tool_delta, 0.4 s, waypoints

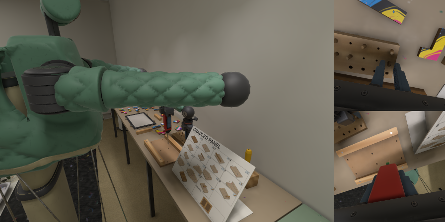R -11 467 995, 0 100 -1, 33 0 -94, 42. L 135 660 1143, 0 100 0, 45 0 -89, 20. Base. Camera 1515, -1 36 93, 100 3 0

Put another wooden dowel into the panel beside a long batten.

R500500499500500500490 L500499510 B500500500
